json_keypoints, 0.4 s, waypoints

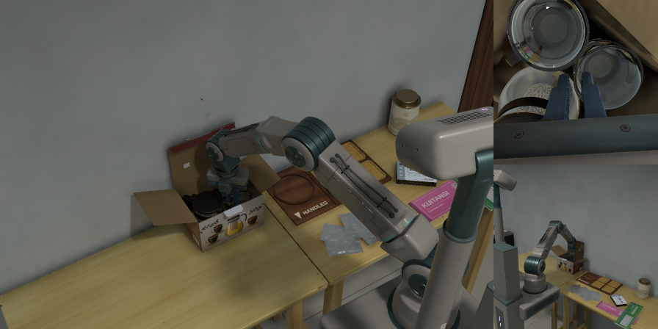R 665 183 840, 2 -9 -100, -71 -71 5, 13. Base. Camera -489 733 2214, 64 -33 -70, -49 -87 -3
{"arm": {"points": [662.4, 194.0, 959.9, 676.4, 195.0, 839.6, 653.2, 171.8, 841.2]}, "base": [0.0, 0.0, 0.000]}

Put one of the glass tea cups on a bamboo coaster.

{"arm": {"points": [662.5, 194.1, 954.9, 676.7, 195.3, 834.6, 653.2, 171.8, 836.2]}, "base": [-0.1, 0.0, 0.000]}
